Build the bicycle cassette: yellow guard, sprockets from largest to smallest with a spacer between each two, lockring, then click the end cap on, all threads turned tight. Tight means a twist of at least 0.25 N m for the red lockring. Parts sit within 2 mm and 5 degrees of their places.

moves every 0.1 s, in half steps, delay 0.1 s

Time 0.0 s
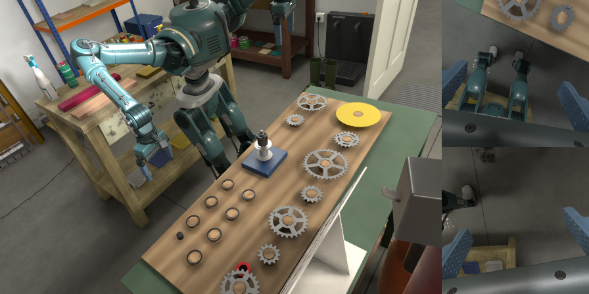C540 R418680439499600501451500413110e373590489 L541620530500600501451500413110e554582601

hold
B504497496
B514491487
B527482475
B538475466
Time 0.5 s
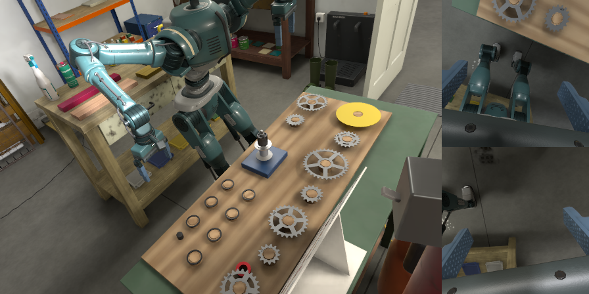C540 R415680435499600500448500414110e373590486 L542620521500600500448500415110e558582591

B544471460
B545470460
B540473464
B530480472
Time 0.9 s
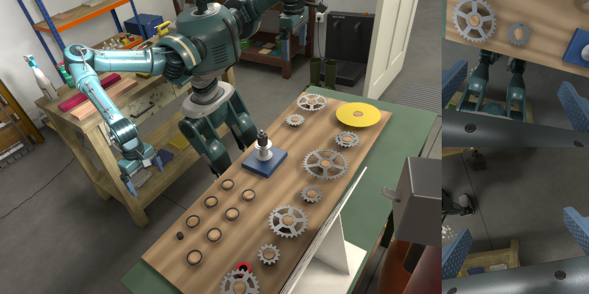C540 R408680419499600501439500421110e372590475 L544621490500600501438500421110e568582558

B517489483
hold
hold
hold
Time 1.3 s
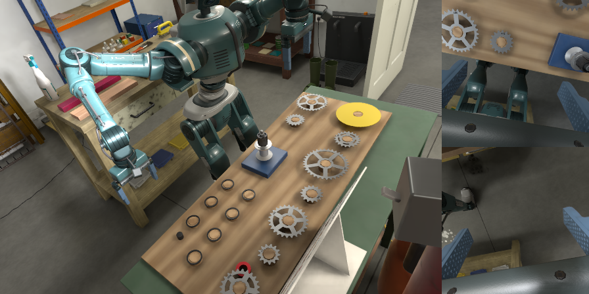C540 R406680417500600501436500423110e371590473 L544620483500600501436500423110e570582550

hold
hold
hold
hold
hold
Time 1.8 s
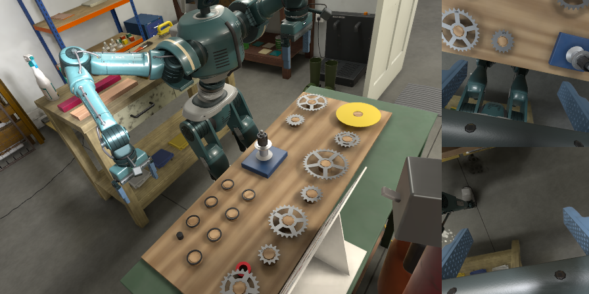C540 R406680417500600501436500423110e371590473 L544620483500600501436500423110e570582551

R504502493498496499500
R514506485494490499500
R526510473488484497500
R536512464482476496500
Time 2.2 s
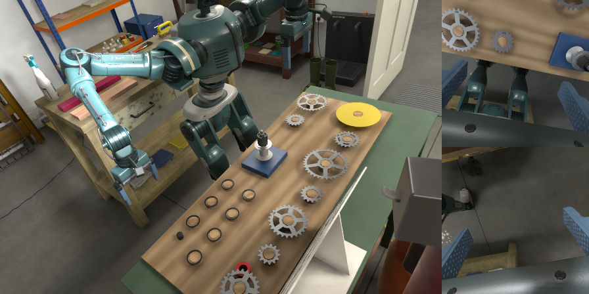C540 R409681413501600496442497419110e372592471 L544620483500600501436500423110e570582550

R552514454478470494500
R568514446472462492500
R587510438466454491500
R608502439461448488500e510538461
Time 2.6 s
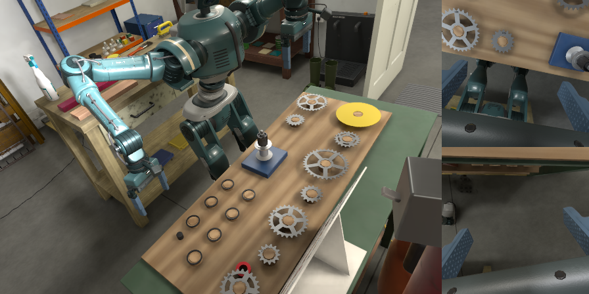C540 R423684402510597478466482408110e373596465 L544620483500600501436500423110e570582550

R630494441456440484500e512542458
R650482447450434481500e520544451
R668464455445428478500e522542453
R677440468437424476500e525540455
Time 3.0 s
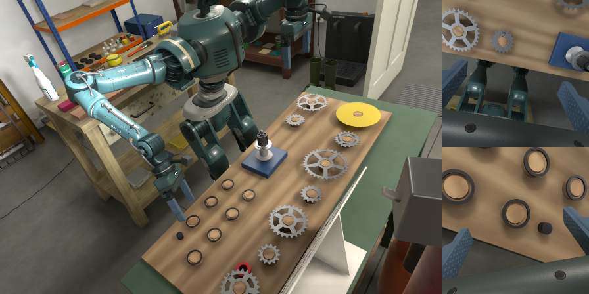C540 R455681391540581457507451413110e377606454 L544621483500600501436500423110e570582550

R680414481429424475500e530538455
R680390498421422472500e532534456
R669370519412420472500e535534458
R654358543405420472500
